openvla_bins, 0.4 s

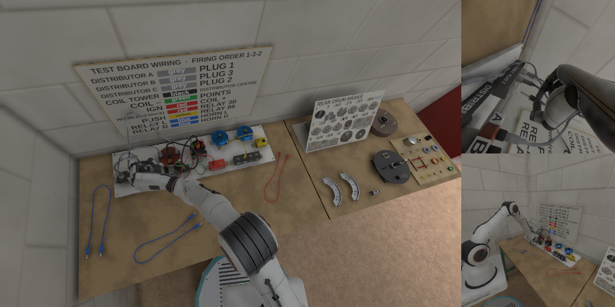R -397 36 891, -53 -69 48, -84 39 -37, 0, tips 26 51 155, 26 79 156, 9 64 88, -14 62 79, -32 60 71. Base. Camera 989, 11 -43 -89

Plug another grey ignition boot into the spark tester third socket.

128 131 128 135 132 127 0 128 128 128 128 128 128 128 128 128 128 128 128 128 128 128 128 128 128
